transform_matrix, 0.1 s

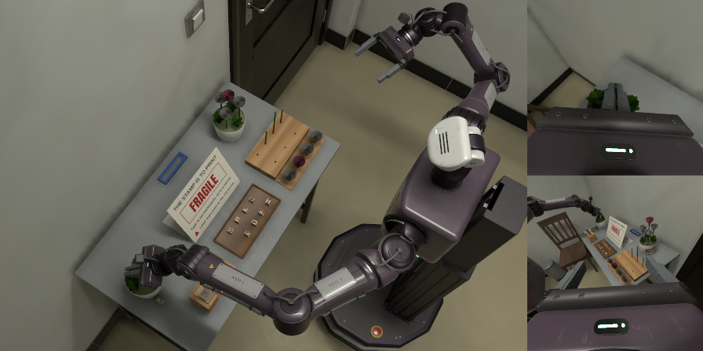R 397 -267 1142, 41 83 -38, 87 -48 -13, 110. L 680 594 912, 65 40 -65, 52 -86 0, 3. Base. Camera 165 786 2565, 19 -37 -91, -84 -53 3
right matrix: 0.291 0.866 0.407 0.397 0.277 -0.483 0.831 -0.267 0.916 -0.129 -0.380 1.142; gripper: 0.110
left matrix: 0.554 0.518 0.652 0.680 0.333 -0.855 0.397 0.594 0.763 -0.003 -0.646 0.912; gripper: 0.003
base: 0.000 0.000 0.000

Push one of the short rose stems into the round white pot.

right matrix: 0.291 0.866 0.407 0.397 0.275 -0.483 0.831 -0.267 0.916 -0.130 -0.379 1.142
left matrix: 0.553 0.518 0.652 0.680 0.333 -0.855 0.397 0.594 0.763 -0.002 -0.646 0.906; gripper: 0.000
